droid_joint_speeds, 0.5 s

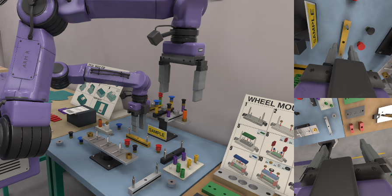R joints 165 -15 -51 91 56 -110 -14, 386 -442 337, 0 0 -100, 0 -100 0, 94. L joints 105 -18 59 33 -20 -101 -11, 582 -91 71, 0 0 -100, -100 -5 0, 34. Torso joints 676. Base. Camera -80 -779 477, 69 67 -27, 70 -71 4

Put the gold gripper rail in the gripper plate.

[0.00, 0.00, 0.00, 0.00, 0.00, 0.00, 0.00, 0.00, -0.14, 0.02, 0.01, 0.06, -0.19, 0.16, -0.02, 0.64, -0.001, 0.000, 0.000, 0.000]
